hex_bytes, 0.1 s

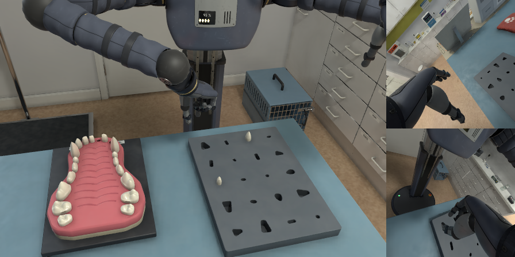R 13 560 747, -2 100 0, 61 1 79, 13, tips 15 27 125, 15 67 126, 6 43 74, -10 40 66, -21 39 60. L 382 358 621, 0 100 0, -8 0 100, 96, tips 15 12 123, 21 -106 124, 4 -106 125, -13 -107 122, -28 -104 102. Base. Camera 682, 1 63 78, 100 -2 0

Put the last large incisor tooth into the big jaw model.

71C9238207FA808959DEB800800800800800800800800800800800800800800800800800800800800800000800800800800800800800800800800800800800800800800800800
